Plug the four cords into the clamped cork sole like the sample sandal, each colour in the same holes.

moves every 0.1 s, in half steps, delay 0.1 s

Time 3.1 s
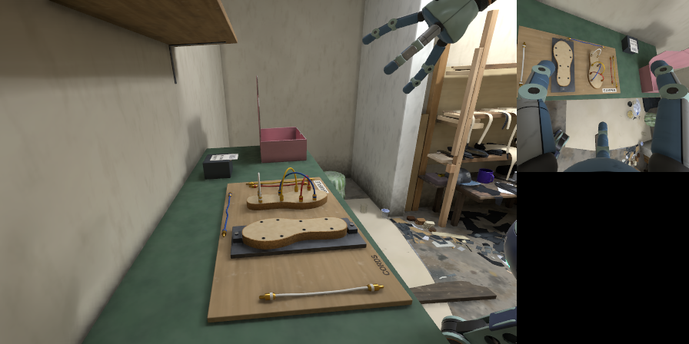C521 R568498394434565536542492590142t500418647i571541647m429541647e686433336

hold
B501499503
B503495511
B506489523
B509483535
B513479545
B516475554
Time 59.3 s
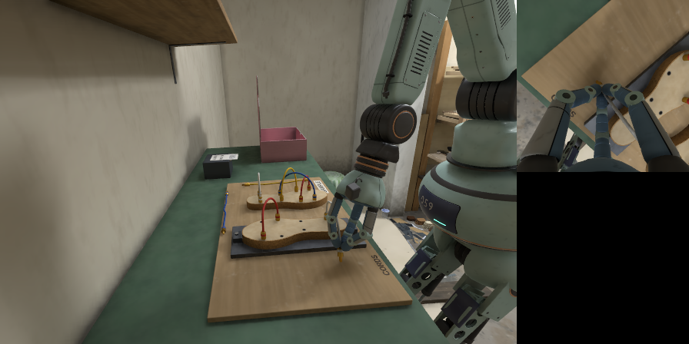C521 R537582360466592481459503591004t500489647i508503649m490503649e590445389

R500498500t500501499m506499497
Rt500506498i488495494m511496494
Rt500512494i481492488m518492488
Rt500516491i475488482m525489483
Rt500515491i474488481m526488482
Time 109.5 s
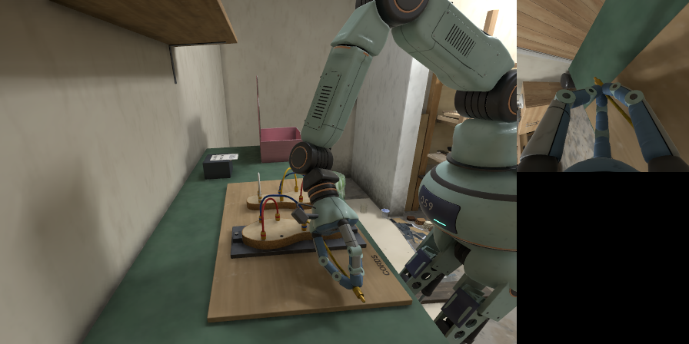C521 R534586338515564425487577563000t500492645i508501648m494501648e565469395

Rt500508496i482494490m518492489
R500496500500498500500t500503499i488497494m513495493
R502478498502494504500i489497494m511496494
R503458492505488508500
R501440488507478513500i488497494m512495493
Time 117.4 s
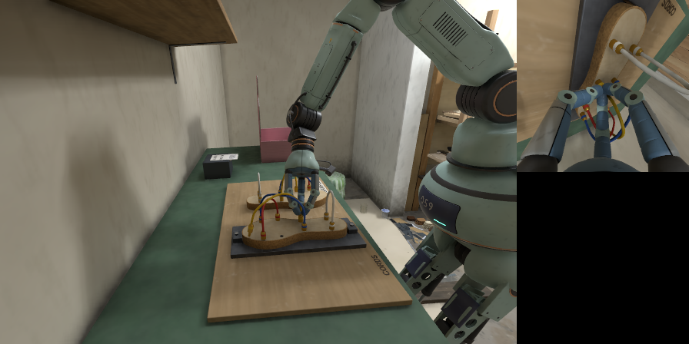C521 R520580391486580442485441421000t500492646i508502648m495502649e575456418

Ri487495493
Rm513494493
Ri488496493
R500502500t500499499i494499495m505498495
R500504500t500489501i506506498m492506498
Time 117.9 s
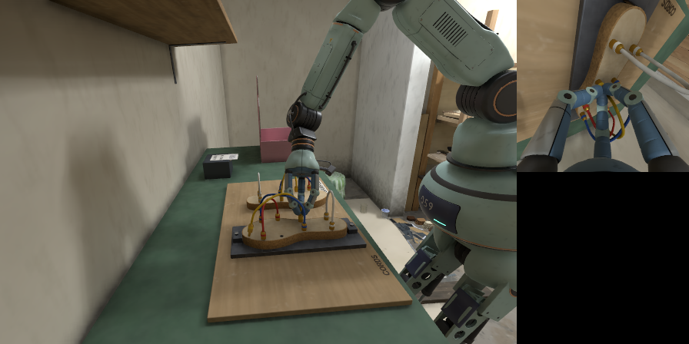C521 R520580391486580442485441421000t500491646i509502648m495502649e575456418

R498500502t500483501i513510498m484511498
R499494506502502500500t500484501i514511499m483512499
R495488516502504502500t500491500i512509500
R490482525500508504500i506504500m494503500
R481472534502524504500i502501500
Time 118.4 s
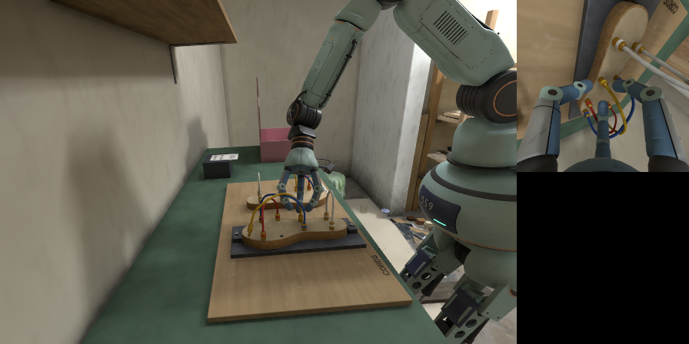C521 R519578394483581443483441421037t500474647i523514646m477514647e576454419

R475466538506540503500
R471460535508554501500
R466458527506564499500
R466460519504568500500
R467462511502568498500
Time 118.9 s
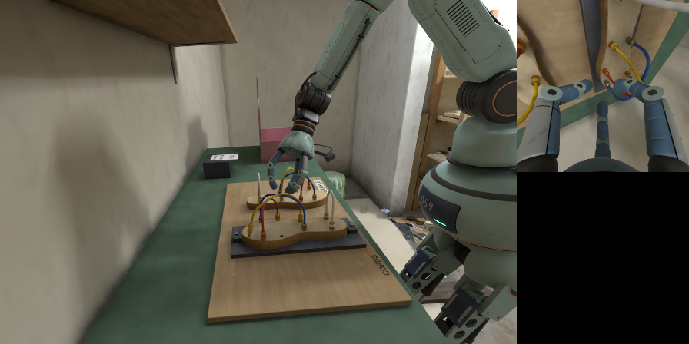C521 R510567403458583463447444436037t500474647i523514646m477513647e587445416

R468464503500568498500
R471468494498568498500
R473470486494568499500
R472472478492568501500
R475476468490566501500
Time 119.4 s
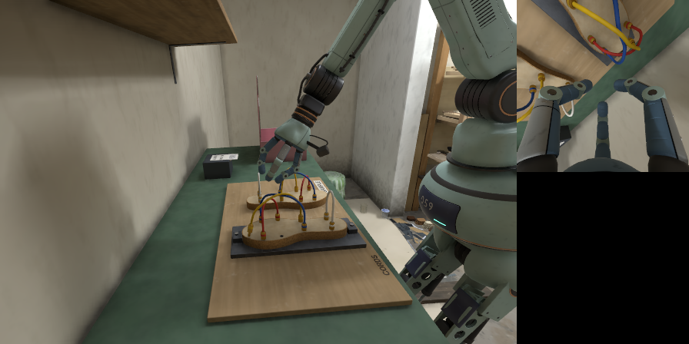C521 R501558402444582492419443484037t500474647i523514646m477513647e593440408

R478478460488566501500
R480482452484566505500
R481488445483564508500
R483494441481564508500
R487498441480564506500
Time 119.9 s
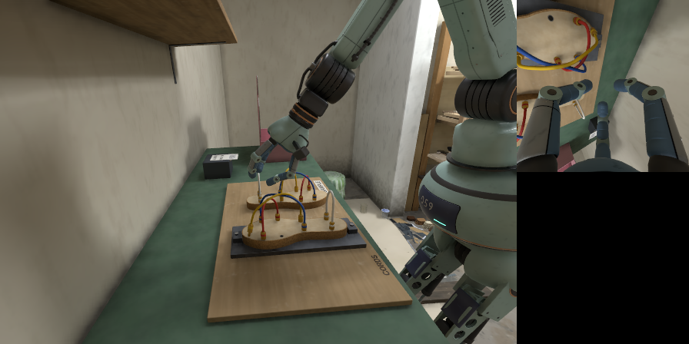C521 R496554389442580515430442541037t500474647i523514646m477513647e591442397

R489504439478562506500
R491512439476562504500
R491522443478564502500
R494530450480562500500
R497538462484554497500
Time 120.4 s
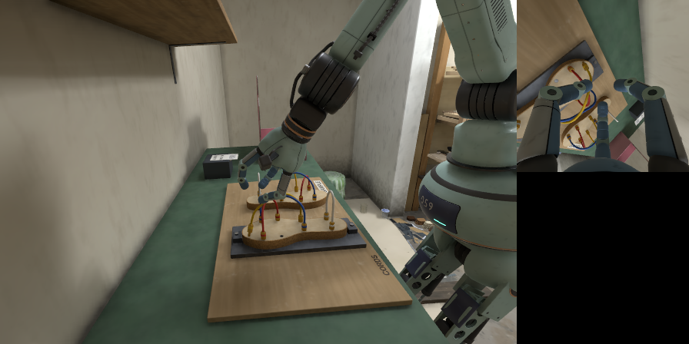C521 R494559374454583530470453583037t500474647i523514646m477513647e584451385

R498544476488546497500
R499538488492532497500
R502526498496516496500
R502514502498508498500
hold
